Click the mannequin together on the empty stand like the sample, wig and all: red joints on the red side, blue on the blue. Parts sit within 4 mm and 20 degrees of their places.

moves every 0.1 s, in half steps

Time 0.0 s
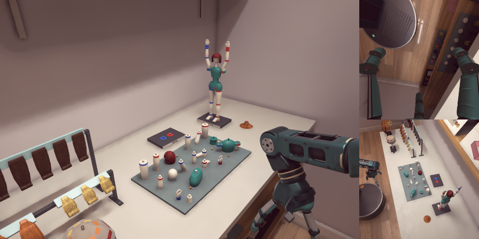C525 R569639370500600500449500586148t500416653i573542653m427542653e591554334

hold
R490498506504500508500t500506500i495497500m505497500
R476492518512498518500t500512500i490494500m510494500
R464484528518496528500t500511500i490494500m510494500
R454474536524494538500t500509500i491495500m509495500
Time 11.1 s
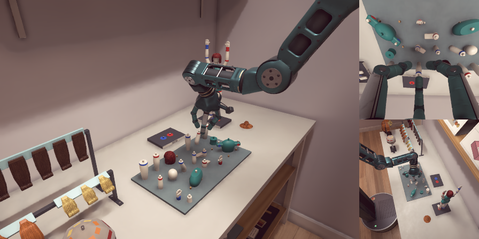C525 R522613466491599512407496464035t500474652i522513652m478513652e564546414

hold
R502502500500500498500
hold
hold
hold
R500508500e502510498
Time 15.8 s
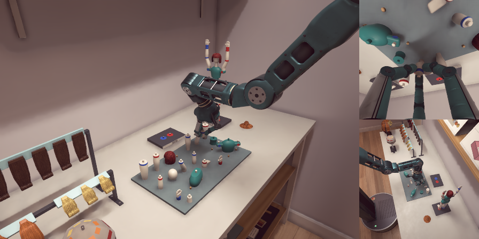C525 R522625481490594532403483520014t500486650i514508651m487508651e560561422

R474474540514564524500
R470474534512564524500
R470476528508564524500
R470474524506566522500
R472472518504566520500
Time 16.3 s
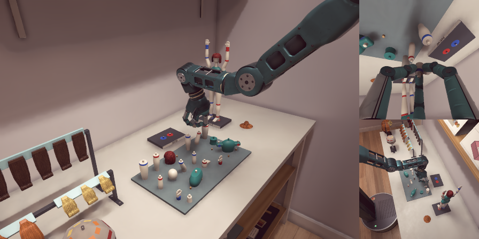C525 R514618490495589545435463567014t500486650i514508651m487508651e555554430

R472470514504568520500
R472470512502568520500
R472468510502568520500
R472468508500566518500m525487483
R472468508500568518500m525487483
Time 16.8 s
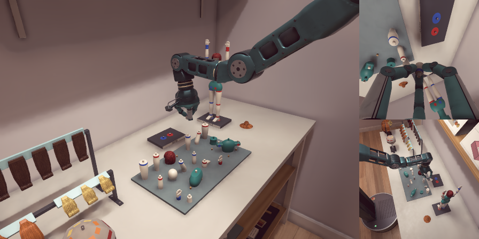C525 R507610492508588546492455589014t500486650i514508651m487508651e549546436

R472466508498568518500m525487483
R472466506498568520500m525488483
R472464508498566520500m525488483
R472466508498566518500m525488483
R472464508496566518500m525488483
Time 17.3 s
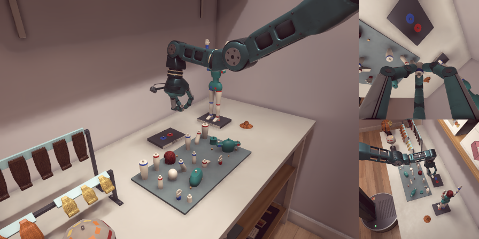C525 R500601494519591536551459576014t500486650i514508651m487508651e546538440

R472464508496568518500m525488483
R470462510494568518500m525488483
R470462508494566518500m525488483
R470462510494566520500m525488483
R472462510492566520500m525488483
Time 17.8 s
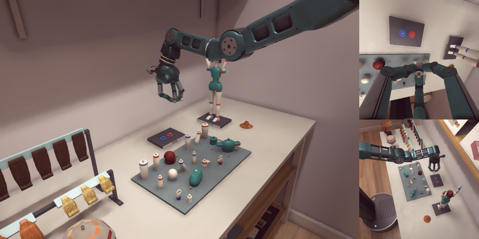C525 R492592496520596519591475533014t500486650i514508651m487508651e544531444

R472460512490566520500m525488483
R472460512490564520500m525488483
R470462514488564520500m525488483
R470460514488564520500m525488483
R472460514488562518500m525489483
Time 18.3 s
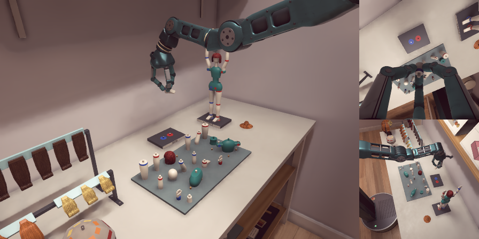C525 R484581499508600500597493478014t500486650i514508651m487508651e543525447

R474464514486558518500i474485481m526489482
R476468512488552518500m526489482
R480472510490544516500m526489483
R486482506492530510500t501515492m526489483
R492490504496516504500t501515492m526489483
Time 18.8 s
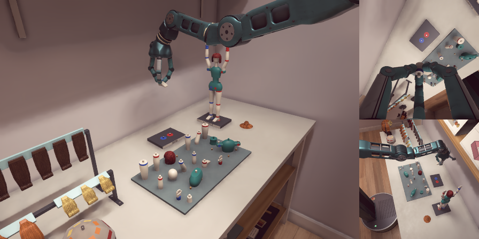C525 R479574502493599490582500443014t500486650i514508651m487508651e543522449

Rt501515492m526489483
Rt501515492m526489483
Rt501515492m526489483
R502504500t501515492m526489483
R502510500t501515492m526489483e500508502
R500518500t501515492m526489483e500516502
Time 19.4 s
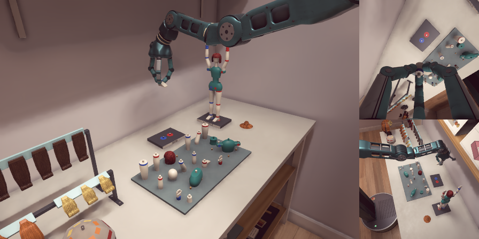C525 R479575502493599491582500443014t500486650i514508651m487508651e542522449

R500528500t501515492i473485481m526489483e500528502
R500538500t501515492m526490483e500536500
R500548500t501515492m526490483e500540500
R500550500t501515492m526490483e500540500
R500544500t501515492m526490483e500540500
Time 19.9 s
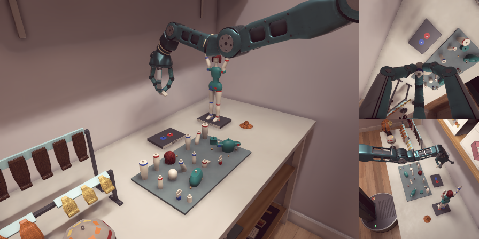C525 R479586502493599491582500443014t500486650i514508651m487508651e542531449

R500538500t501515492m526490483e500540500
R500536500t501515492m526490483e500540500
R500538500t501515492m526490482e500540500
R500540500t501515492m526490482e500540500
R500542500t501515492i473485480m526490482e500540500
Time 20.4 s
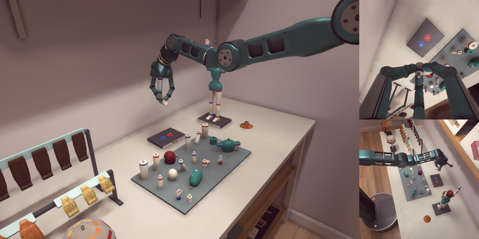C525 R479596502493599491582500443014t500486650i514508651m487508651e542541449

R500540500t501515492m526490482e500540500
R500540500t501515492i473485480m526490482e500540500
R500538500t501515492i473485480m526490482e500540500
R500538500t501515492i473485480m526490482e500540500
R500540500t501515492i473485480m526490482e500540500
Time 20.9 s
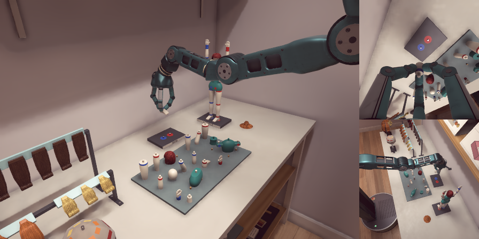C525 R479607502493599491582500443014t500486650i514508651m487508651e542552449

R500540500t501515492i472485480m526490482e500540500
R500540500m526490483e500540500
R500540500t501515493m526490483e500540500
R500538500t501514493m526490483e500540500
R500538500t501515492m526490482e500540500
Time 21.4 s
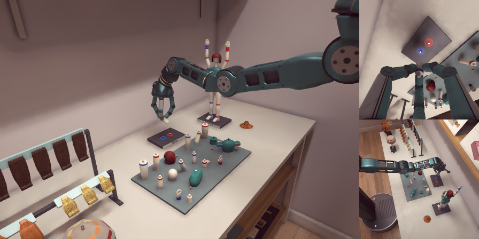C525 R479617502493599491582500443014t500486651i514508651m487508651e542562449

R500538500t501515492m526490483e500540500
R500540500t501515492m526490483e500540500
R500540498t501515492m526490483e500542500
R500540498t501515492m526491483e500540500
R500536500t501515492m526491483e500536502
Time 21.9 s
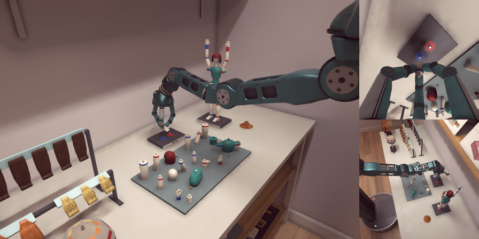C525 R479627502493599491582500443014t500486651i514508651m487508651e542573449

R500536500t501515492i472484479m526491483e500536502
R500530500t501515492m526491483e500538502
R500520500t501515492m526491483e500532502
R500510500t501515492m526491483e500518502
Rt501515492m526491483
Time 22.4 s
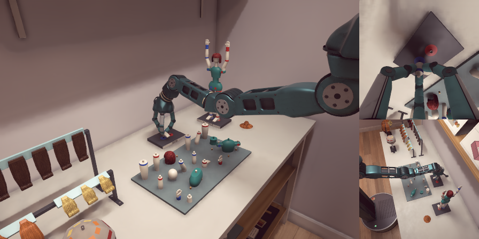C525 R479634502493599491582500443014t500486651i514508651m487508651e542581449

Rt501514492m526491483
Rt501514492m526491483
Rt501514492m526491483
Rt501514492m527491483
R502502500496502504500t501514492m527491483
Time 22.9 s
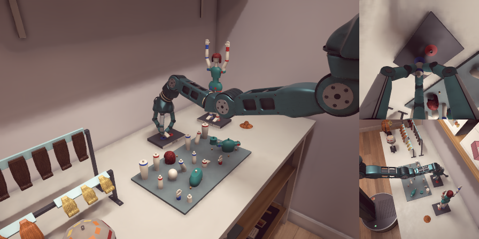C525 R479634502493599491582500443014t500486651i514508651m487508651e542581449

R502502502490506508500t501514493m527491483
R502504502486510510500t501514493i471484479m527491483
R502502502484510512500t501514493i471484479m527491483
R502504502488506508500t501514492m527491482
R502506502t501514492m527491482
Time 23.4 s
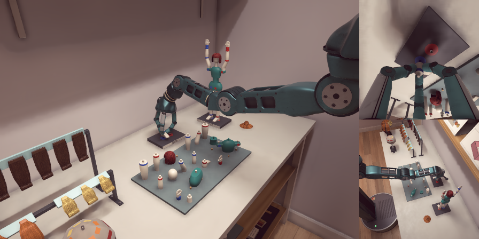C525 R479635502484597481578500437014t500486651i514508651m487508651e545580452

R500508500t501514492m527491483
R500510498t501514493m527491483
R500510500t501514493m527491483
R500510500t501514493i471484478m527491483
R500508500t501514492i471484478m527491483
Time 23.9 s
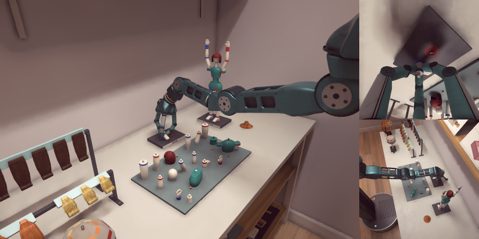C525 R479637502484597481578500437014t500486651i514508651m487508651e545580452

R500508500t501514492i471484478m527492483
R500506500t501514492i471484478m527492483
Rt501514493i471484478m527492483
Rt501514493i471484478m527492483
Rt501514493i471484478m527492483
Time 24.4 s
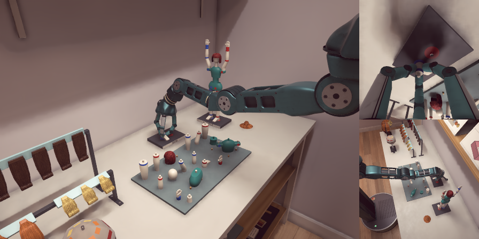C525 R479638502484597481578500437014t500486651i514508651m487508651e545579452

Rt501514493i471484478m527492483
R500506500t501514492i471484478m527492483
R500512500t501514492i471484478m527492483
R500516500t501514492i472484479m527492483
R500520498t501514492i473485480m527492483
R502520498t501514493i473485481m527492483
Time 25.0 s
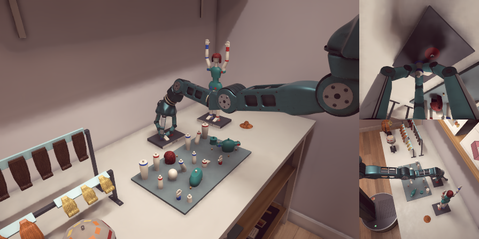C525 R479639502484597481578501437014t500486651i514508651m487508651e544578452

Rt501514493i473485481m527492483
Rt501514493i473485481m527492483
Rt501514492i473485481m527492483
Rt501514492i473485481m527492483
R502512498t501514492i473485481m527492483
R500500498t501514493i473485481m527492483
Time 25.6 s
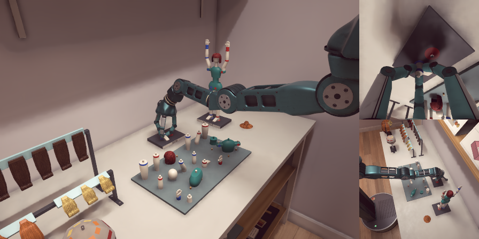C525 R479639502484597481578501437014t500486651i514508651m487508651e545578452

R500496498t501514493i473485481m527492483
Rt501513493i472485479m527492483
R502496500t501513493i471484479m527492483
Rt501513493i472485479m527492483
Rt501513493m527492483
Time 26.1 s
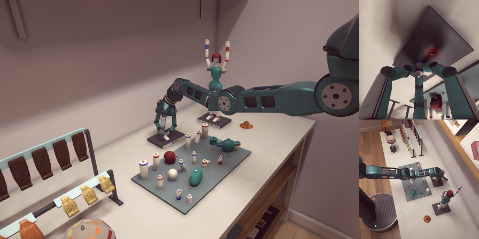C525 R479638502484597481578500437014t500486651i514508651m487508651e545579452

R500498500t501513493m527492483
R500496500t501513493i472484479m527492483
Rt501513493m527493483
Rt501513493m527493483
R500498500t501513493m527493483
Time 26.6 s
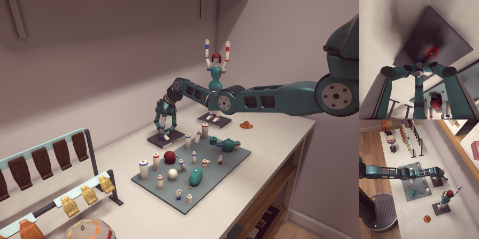C525 R479638502484597481578500437014t500486651i514508651m487508651e545579452

Rt501513493m527493483
Rt501513493m527493483
R502498500t501513493m527493483
R500494500t501513493m527493483
R500490500t501513493m527493483
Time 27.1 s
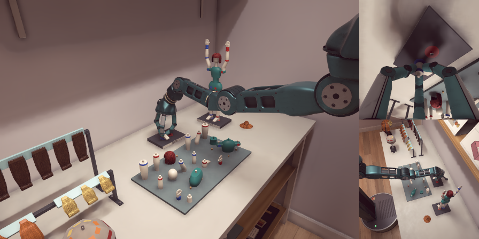C525 R479637502484597481578500437014t500486651i514508651m487508651e545579452

R500486500t501513493m527493483
R502490498t501513493i472485479m527493483
Rt501513493i472485479m527493483
Rt501513493i472485479m527493483
Rt501513493i472484479m527493483
Rt501513493m527493483
Rt501513493m527493483
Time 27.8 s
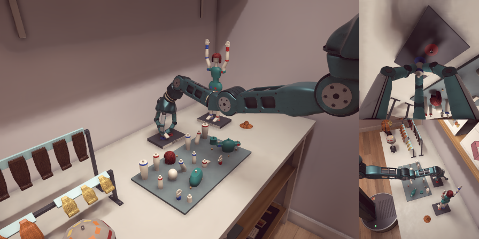C525 R479635502484597481578500437014t500486651i514508651m487508651e545580452

R498502502498500502500t501513493i472485479m527493483
R498506502496500502500t501513493i472485479m527493483
R500508502t501513493i472485479m527493483
R500508500t501513493i472484479m527493483
R500508500t501513493m527493483
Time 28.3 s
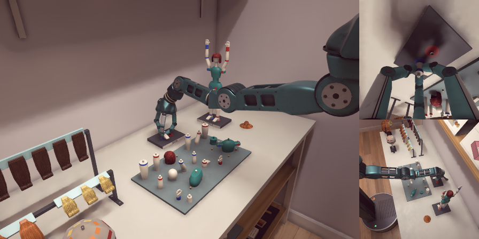C525 R479637502483596479578500437014t500486651i514508651m487508651e545578453

R500508500t501513493i472485479m527493483
R500508500t501513493i472485479m527493483
R500506500t501513493i472485479m527493483
Rt501513493i471484478m527494483
Rt501513493i471484478m527494483
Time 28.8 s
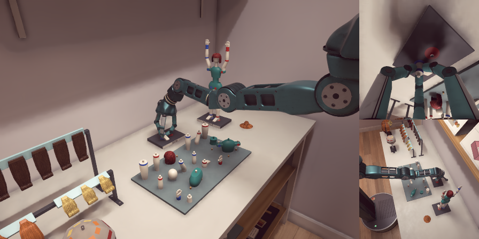C525 R479639502483596479578500437014t500486651i514508651m487508651e545577453

Rt501513493i472485479m527494483
Rt501513493i472485479m527494483
R500506500t501513493i472485479m527494483
R500514498t501513493i471485478m527494483
R500518498t501512494i473486481m527494484
R500524498t501512494i473486481m527494484
R500526498t501513493i473486481m527494483
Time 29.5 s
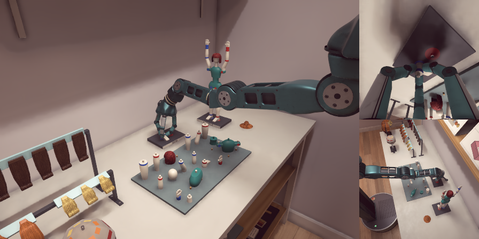C525 R479639502483596479578501437014t500485651i514508651m487508651e544575453

Rt501513493i473486481m527494483
Rt500517490i475485483m525486483
hold
hold
R500514498
R500500498
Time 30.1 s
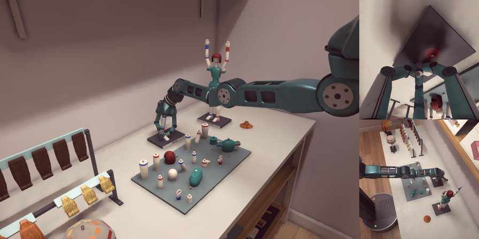C525 R479639502483596479578500437014t500486651i514508651m487508651e544574453

R500494498
hold
hold
Rt500515491i477486484m522487484
Rt500507496i489494494m511494494
Rt500499500i500500501m499500500
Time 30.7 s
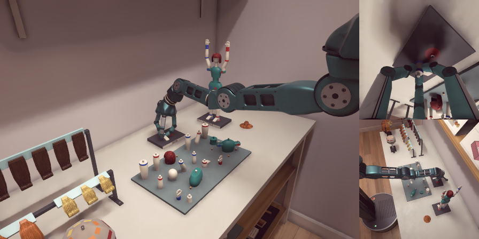C525 R479639502484596479578500437014t500486651i514508651m487508651e545577453

Ri501501500
Rt500499500i501501500m498501500
Rt500499500i502501499m498501500
Rt500497499i503502499m496502500
Rt500492501i506504500m493504501
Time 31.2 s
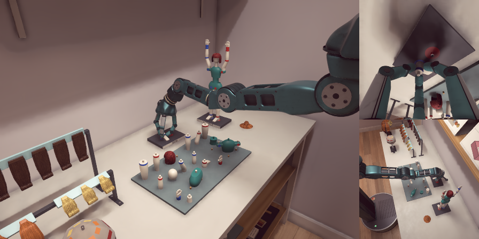C525 R479639502483596479578500437021t500482651i517510652m484509651e545577453

hold
Rm495503501
Rt500497500
Rt500498500
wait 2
R500498500
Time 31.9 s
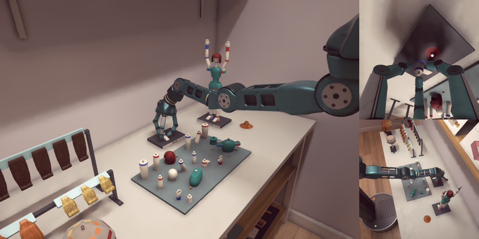C525 R479639502483596479578500437036t500474652i523513652m478513653e545577453

R500494500e502500498
R500484500e502490498
R500474500e502476500
R500464500e502468500
R502456500e502470498
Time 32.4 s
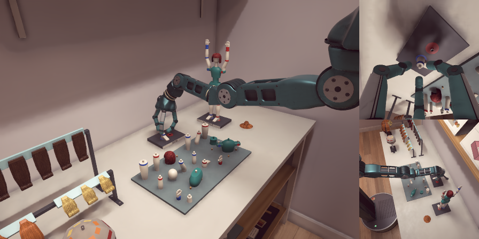C525 R479632502483596479578500437036t500474652i523513652m478513653e545573453

R502458500e502468498
R500460500e502464498
R500464500e500462500
R500466500e500466500
R500466500e500468498
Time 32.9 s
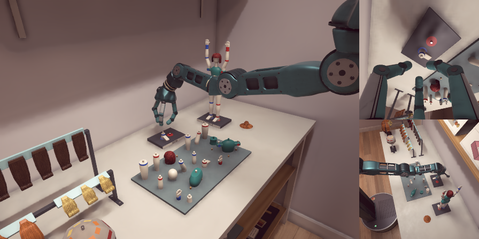C525 R479622502483596479578500437036t500474652i523513652m478513653e545565453

R500468500e500468498
R500470500e500466498
R500468500e500466498
R500466500e500468498
R500468500e500468498
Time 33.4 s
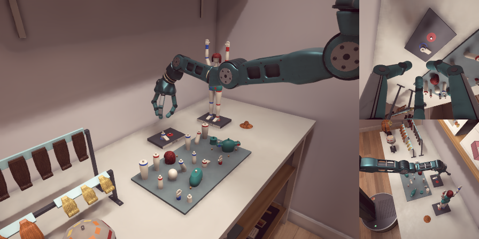C525 R479614502483596479578500437036t500474652i523513652m478513653e545556453

R500466498e500468498
R500466500e500464498
R500464500e500464500
R500466500e500466500
R500466500e500468498
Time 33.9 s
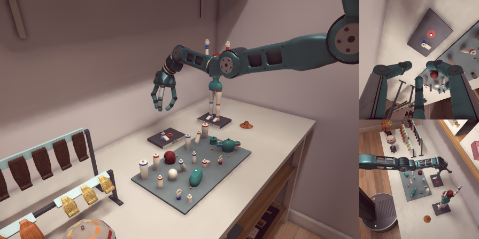C525 R479605502483596479578500437036t500474652i523513652m478513653e545547453

R500468500e500466498
R500468500e500466498
R500466500e500468498
R500468500e502468498
R500466500e500466498
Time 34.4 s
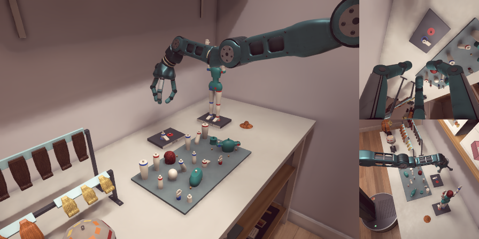C525 R479596502483596479578500437036t500474652i523513652m478513653e545539452

R500466500e500466498
R500468500e500468500
R500470500e500470498
R500470500e502470498
R500468500e502468498
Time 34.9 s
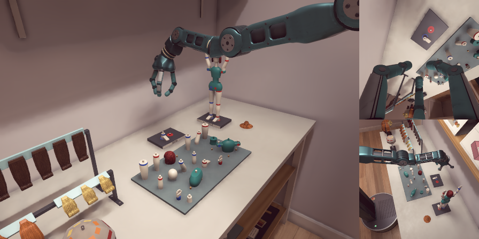C525 R479588502483596479578500437036t500474652i523513652m478513653e545530452

R500468500e500466498
R500468500e500466500
R500468500e500468498
R500470500e502468498
R500476500e500466500
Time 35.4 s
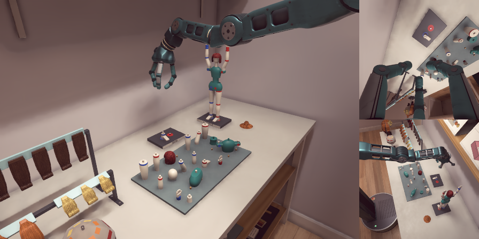C525 R479580502483596479578500437036t500474652i523513652m478513653e545522453

R500486500e500472500
R500494500e500486500
Re502496498
hold
hold
hold
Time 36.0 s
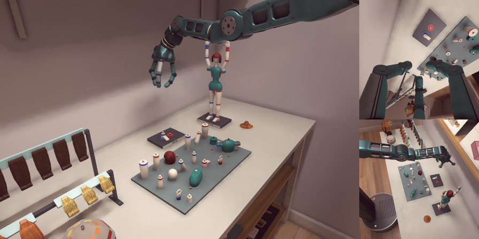C525 R479579502483596479578500437036t500474652i523513652m478513653e545518453

R508508490500490500500
R516518480498480500500
R524528470498470498500
R528530466498464498500
R534540458496458500500
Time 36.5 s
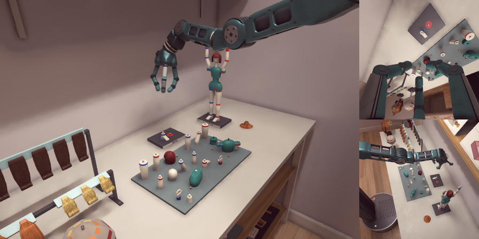C525 R483584496489596475589499454036t500474652i523513652m478513653e547525451

R538542452496454502500
R542546448498450502500
R544546448498448502500
R544546446498450504500
R544544446498450506500
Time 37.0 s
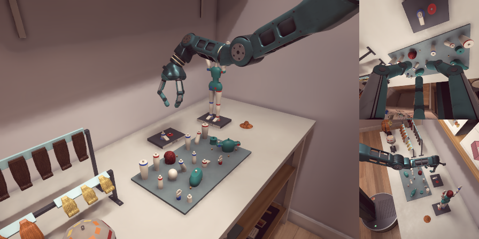C525 R494595483498596471600500496036t500474652i523513652m478513653e553538447

R546544446498450506500
R544544448498450506500
R546546446498450508500
R546546446498450508500
R546544446500452508500
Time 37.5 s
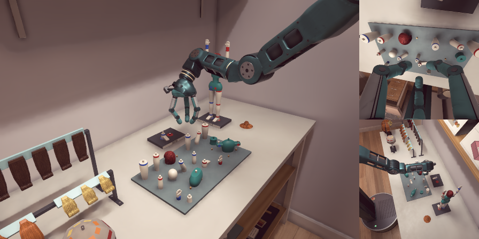C525 R506607469505596472591507540036t500474652i523513652m478513653e559550440

R544544446500452510500
R544548446498452510500
R544548448498454510500
R540550450498456510500
R536550456498460510500
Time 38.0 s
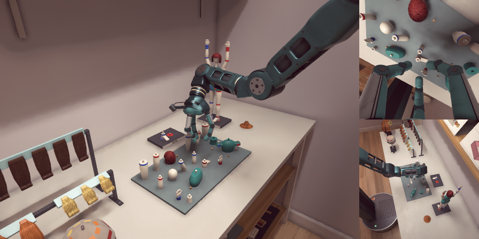C525 R517620455507596474566515574036t500474652i523513652m478513653e565559431

R526550464498466508500
R518548472500474508500
R508540484
R502534496
R500520502
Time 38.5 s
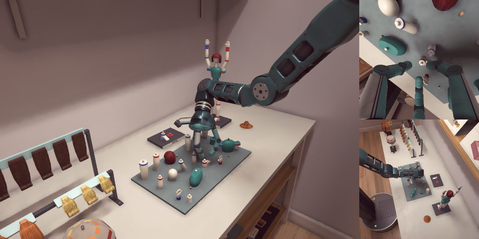C525 R521631449507597475550518585036t500474652i523513652m478513653e566561429

R500508502500500500500
R500500500
hold
R500500500
R500508500500502500500
R498520500500506500500
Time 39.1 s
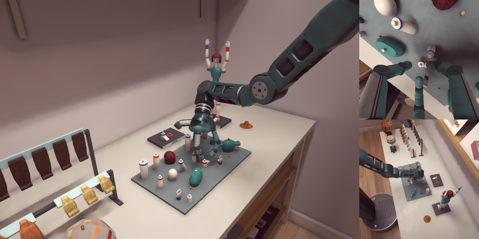C525 R521633449507597475550518585036t500474652i523513652m478513653e566561429

R498530500
R500536500
R500530500
R500522500
R500510500500500500500
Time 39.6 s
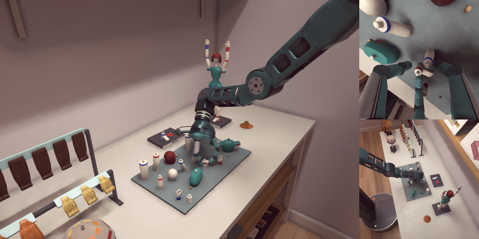C525 R521640449506597475552518584036t500474652i523513652m478513653e563558432

hold
hold
hold
Rt500502500i498499500m503499500
Rt500507500i493496500m507496500
Rt500511500i490494500m511494500
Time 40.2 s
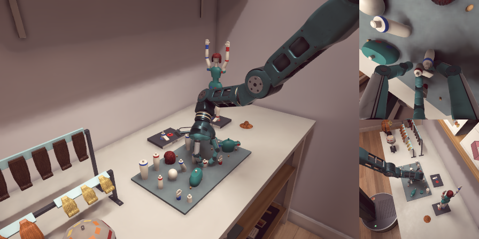C525 R521641449506597475552518584027t500478652i519511652m481511653e563557433

Rt500511500i490494500
Rt500504500i496498500
Rt500503498i495497497m507496496
Rt500511494i484491490m517490489
Rt500519490i475486483m525485482
